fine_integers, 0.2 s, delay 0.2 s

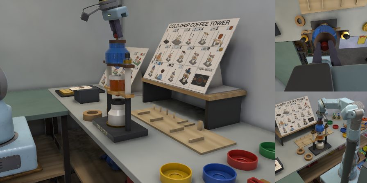R 489 -18 1159, 28 2 -96, 12 -99 1, 17. Camera 115 -840 1146, 48 85 -21, 87 -49 0
48879,-1758,115931,-30980,-1815,-4399,1721

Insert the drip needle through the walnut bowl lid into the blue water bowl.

48884,-1757,115935,-30981,-1818,-4396,4032
